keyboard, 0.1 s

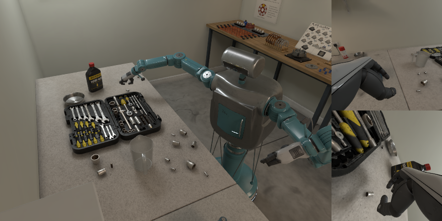R -302 900 1634, -18 90 39, -96 -7 -28, 13, tips 17 26 106, 18 65 107, 6 44 73. L 391 664 634, -36 79 50, 81 0 59, 17, tips 15 -24 124, 15 -70 126, 7 -43 74. Base. Camera 1807, 0 57 82, 100 -1 0

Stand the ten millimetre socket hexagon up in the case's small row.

R> a1 r1 i2 q4 j1 x1 thumb 1 1 0 L> x1
